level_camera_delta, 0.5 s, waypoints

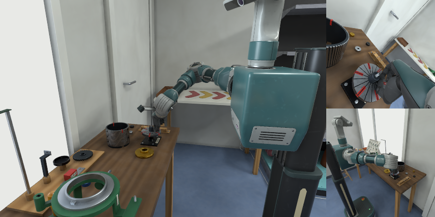R -36 412 943, -2 99 11, -19 -11 97, 0, tips 18 40 106, 19 52 107, 7 44 66, -10 41 59, -22 41 54. Base. Camera 469, 0 29 96, 100 0 0

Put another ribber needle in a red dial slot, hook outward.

R500501502500500500501t500502499i500499500m500500500r500500500l501500500 B500500500
